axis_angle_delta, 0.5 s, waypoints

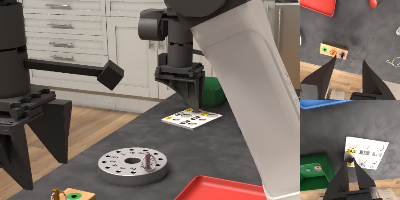R 404 -301 824, 3 0 -100, -1 100 0, 19. L 398 294 922, -1 1 -100, -5 100 1, 75. Camera 55 748 1169, 39 -87 -29, -92 -40 -3

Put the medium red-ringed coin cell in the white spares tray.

right position: 0.2 0.0 -0.6; rotation: 0.01 0.91 0.42 0.1; gripper: 1.5
